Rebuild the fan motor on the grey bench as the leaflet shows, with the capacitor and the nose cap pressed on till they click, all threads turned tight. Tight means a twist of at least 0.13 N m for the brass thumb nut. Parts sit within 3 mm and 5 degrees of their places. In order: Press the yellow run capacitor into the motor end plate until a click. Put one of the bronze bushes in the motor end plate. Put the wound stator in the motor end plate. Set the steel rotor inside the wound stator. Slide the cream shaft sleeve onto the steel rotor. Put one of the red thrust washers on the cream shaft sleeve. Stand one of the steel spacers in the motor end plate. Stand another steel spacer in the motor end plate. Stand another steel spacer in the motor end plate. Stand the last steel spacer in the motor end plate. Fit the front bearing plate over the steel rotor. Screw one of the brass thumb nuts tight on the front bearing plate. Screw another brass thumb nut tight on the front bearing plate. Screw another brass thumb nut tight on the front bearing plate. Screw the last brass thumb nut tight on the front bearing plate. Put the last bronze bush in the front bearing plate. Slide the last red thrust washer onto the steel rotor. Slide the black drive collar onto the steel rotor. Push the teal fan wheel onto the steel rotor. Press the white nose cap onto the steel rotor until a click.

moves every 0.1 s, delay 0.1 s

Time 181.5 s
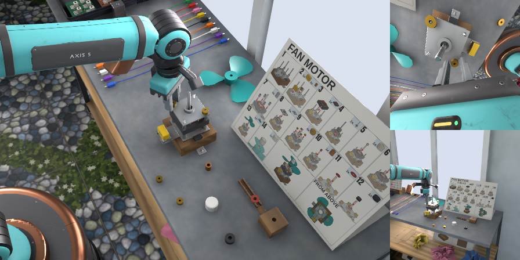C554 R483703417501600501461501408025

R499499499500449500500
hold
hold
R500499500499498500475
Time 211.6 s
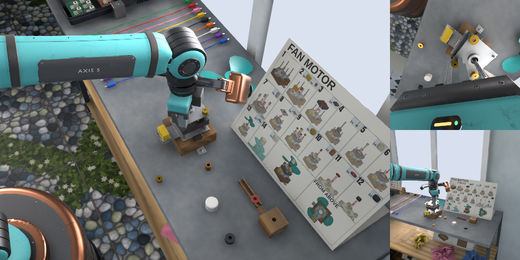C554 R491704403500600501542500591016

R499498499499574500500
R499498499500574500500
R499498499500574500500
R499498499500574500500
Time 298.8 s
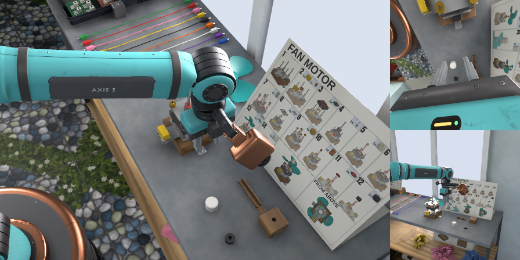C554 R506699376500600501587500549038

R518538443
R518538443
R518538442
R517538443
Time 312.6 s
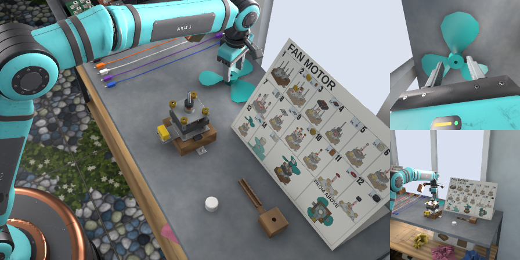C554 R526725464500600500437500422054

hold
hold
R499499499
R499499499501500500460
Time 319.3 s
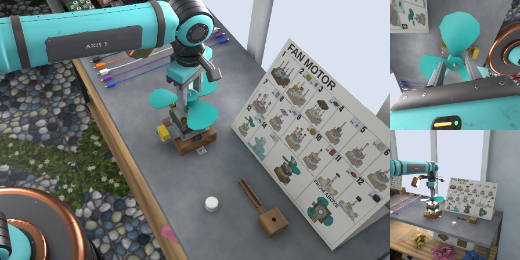C554 R494690413500600500438500421047

R508473466500497500500
R511487451500495500500
R514502440500494500500
R515515434500494500500
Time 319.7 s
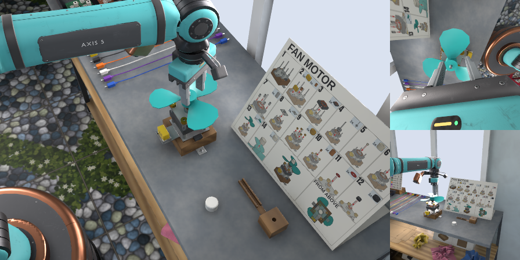C554 R497681404500600500440500420047

R516523433500494500500
R515531436500495500500
R514538440499495500500
R512547446499495499500
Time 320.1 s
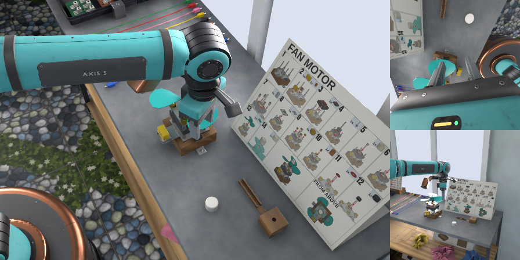C554 R503689381500600501447501415047

R511553451499496499500
R509559459499496499500
R507562466499497500500
R505559475
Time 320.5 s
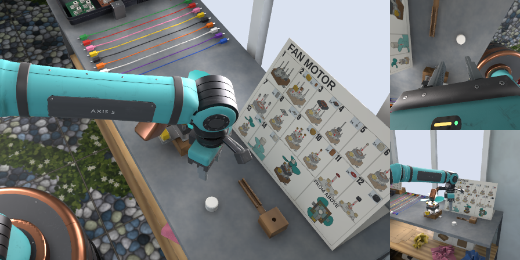C554 R506704367500600501450501413047

R503550482
R502535489500499500500
R500520494
R499509498
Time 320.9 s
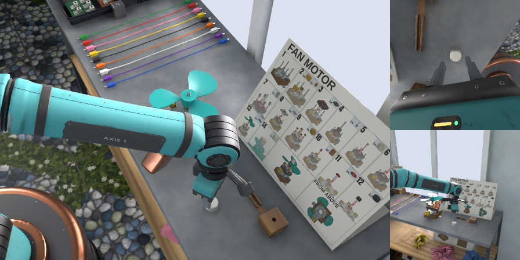C554 R508722359500600500452500412047

hold
hold
hold
hold
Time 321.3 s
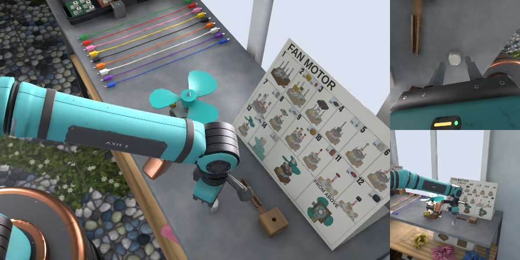C554 R508724359500600500453500412047

hold
hold
R499498501
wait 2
R499500500
R499502500
R499507500
R499511501
R499515501
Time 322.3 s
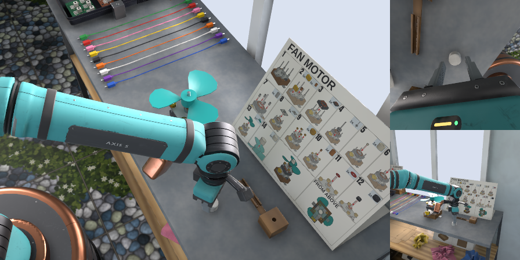C554 R508725359500600500453500412047

R499516501
R500513500
R500508500
hold
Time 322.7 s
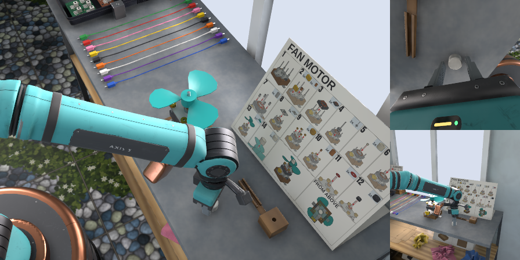C554 R508730359500600500453500412047

hold
hold
R499499500500500500460
R499499500500500500460
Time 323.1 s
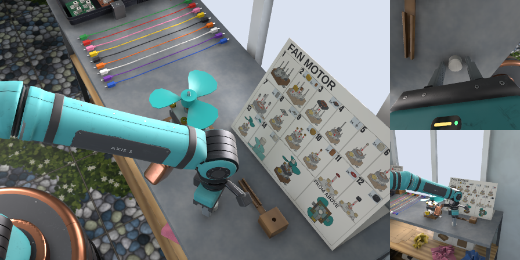C554 R508731359500600500453500412047

R499499500500500500461
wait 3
R499497501
R499493502
R498481504
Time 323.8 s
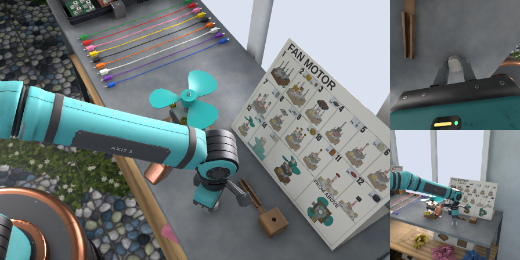C554 R508731359500600500453500412030

R497468506
R496452510
R495442514
R494435520
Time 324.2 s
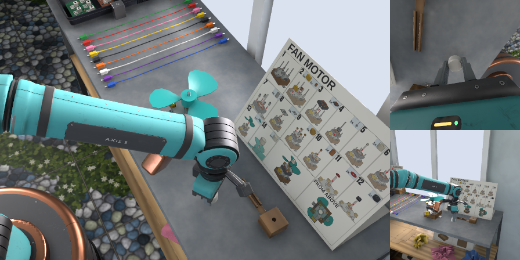C554 R507721361500600500453500412030

R492434525
R490439534
R488444542
R486451551
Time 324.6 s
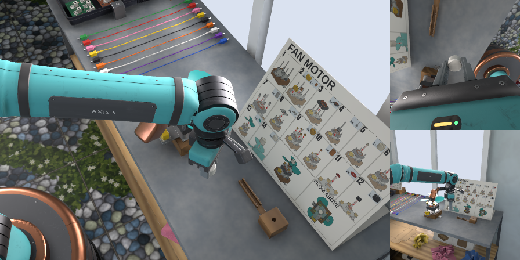C554 R505700370500600500453500412030

R484457557
R483465562
R482471565
R482479566
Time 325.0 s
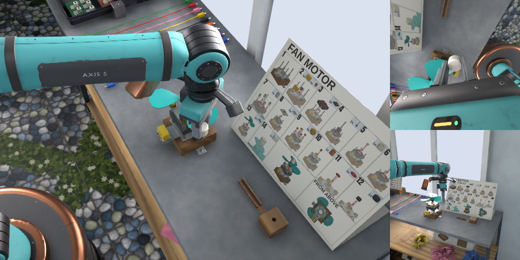C554 R500686391500600500452500412030

R482486564
R484495555
R487502544
R491506529
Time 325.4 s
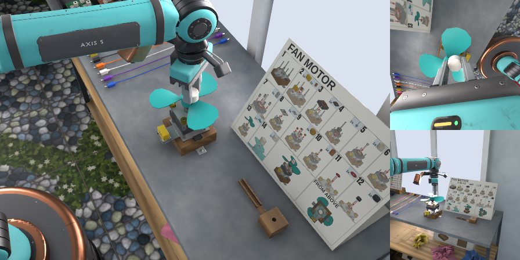C554 R495682408500600500452500412030

R495506516
R498504507
hold
R499500500
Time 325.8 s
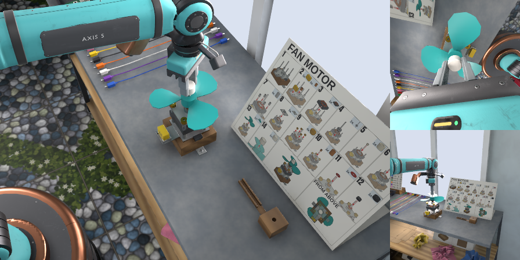C554 R493684414500600500453500412030

hold
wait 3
R499499498
hold
hold
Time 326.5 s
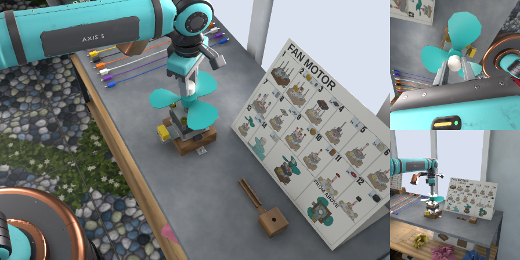C554 R493685414500600500453500412030

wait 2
R500500500
R500502500
R500504500
R499505499
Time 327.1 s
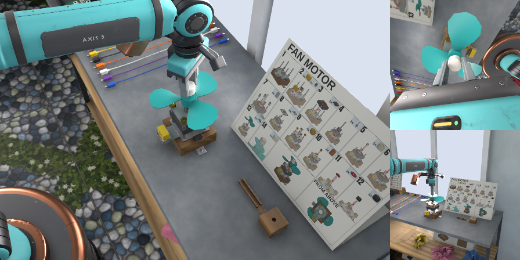C554 R494685414500600500453500412030

hold
hold
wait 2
R499501500
R499503500
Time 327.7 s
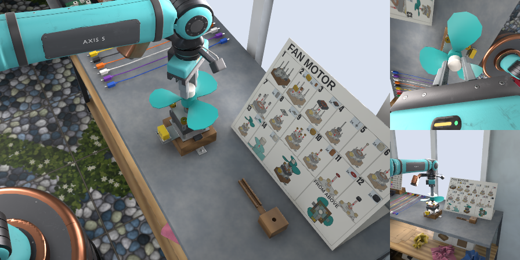C554 R493686414500600500453500412030

R499506500
R499508499
R499508499
R499507499
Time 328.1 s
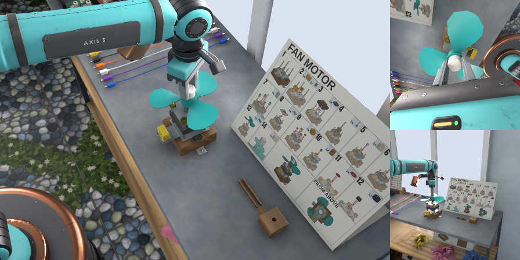C554 R493688414500600500453500412030

hold
R500507499
hold
hold
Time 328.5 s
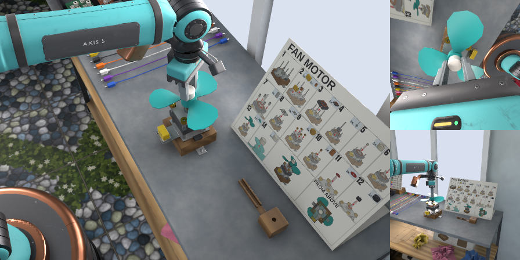C554 R493688414500600500453500412030

R499505500
R499503500
R499500500
R499497499
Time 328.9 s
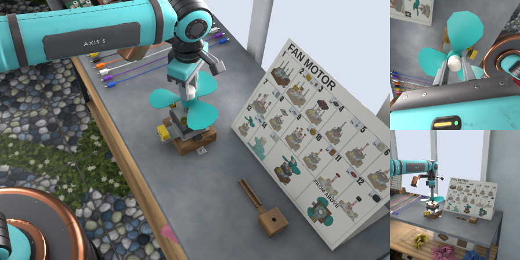C554 R494688414500600500453500412030

R499495499
R499494499
R499493499500500499500
hold
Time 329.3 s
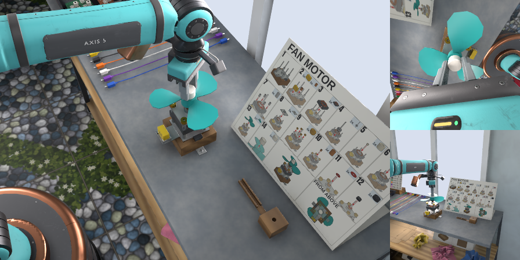C554 R494688414500600500453500412030

hold
R499498500
R499499500
R499500500
R499501499500500500510
